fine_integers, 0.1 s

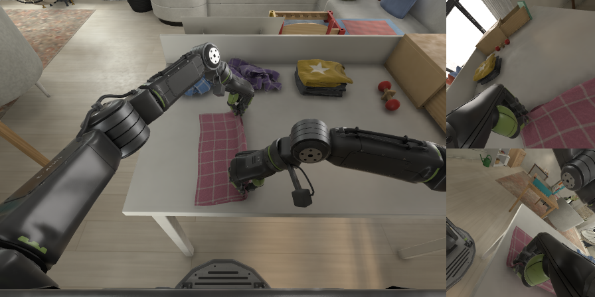R 328 -52 880, 1 1 -100, 8 100 1, 0, tips 15 36 123, 21 46 124, 4 44 124, -13 47 122, -28 49 109. L 609 -58 880, 0 1 -100, -20 98 1, 0, tips 17 -35 123, 21 -49 125, 4 -43 123, -13 -47 122, -28 -49 109. Base. Head 0 54. Camera 97 -1 1376, 59 0 -81, 0 -100 0
32800,-5183,88007,1240,31256,172,0,1529,3585,12264,2089,4599,12419,405,4440,12431,-1273,4716,12176,-2806,4870,10917,60931,-5765,88011,-3095,31231,122,0,1739,-3518,12299,2147,-4851,12510,430,-4286,12349,-1283,-4733,12195,-2783,-4912,10936,0,0,0,-5,9415

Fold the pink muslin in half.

32802,-6489,87302,1238,31257,155,0,2117,7445,10148,1783,2307,11153,551,3434,11815,-1271,4766,12172,-2796,4867,10917,60943,-7039,87327,-3115,31199,91,0,2100,-7385,10097,1754,-2299,11115,549,-3425,11796,-1283,-4727,12195,-2774,-4908,10937,-4,-1,1,0,9411
